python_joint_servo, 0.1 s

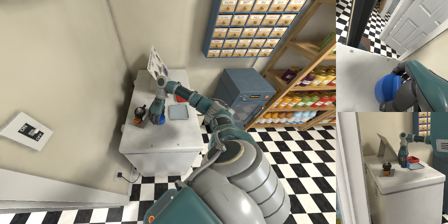R joints 35 51 -31 83 94 -102 -96, 463 -282 86, 0 0 -100, -42 91 0, 67, tips 15 3 125, 21 85 125, 4 86 125, -13 80 121, -28 82 109. Torso joints 785. Base. Head -40 50. Camera 112 -55 652, 49 -41 -77, -64 -77 0
arm.servo_j([0.611, 0.882, -0.538, 1.443, 1.636, -1.775, -1.678])
arm.gripper.move(0.067)
arm.move_thumb(0.015, 0.003, 0.125)
arm.move_index(0.021, 0.085, 0.125)
arm.move_middle(0.004, 0.086, 0.125)
arm.move_ring(-0.013, 0.080, 0.121)
arm.move_little(-0.028, 0.082, 0.109)
torso.move(0.785)
base.move(0.000, 0.000, 0.000)
head.move(-0.698, 0.877)

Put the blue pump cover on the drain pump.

arm.servo_j([0.625, 0.875, -0.541, 1.443, 1.630, -1.779, -1.669])
arm.gripper.move(0.052)
arm.move_thumb(0.016, 0.025, 0.124)
arm.move_index(0.020, 0.072, 0.125)
arm.move_middle(0.004, 0.078, 0.124)
arm.move_ring(-0.013, 0.078, 0.121)
